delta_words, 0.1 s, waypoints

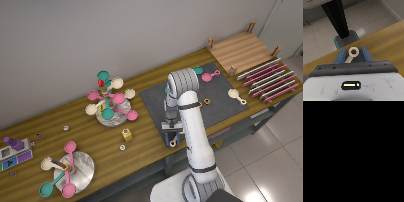R 65 1157 371, 4 71 -71, -100 0 -6, 48. Base. Camera 1193, -4 87 48, 100 5 0

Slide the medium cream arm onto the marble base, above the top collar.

R down 7 tipaway 0 B500500500
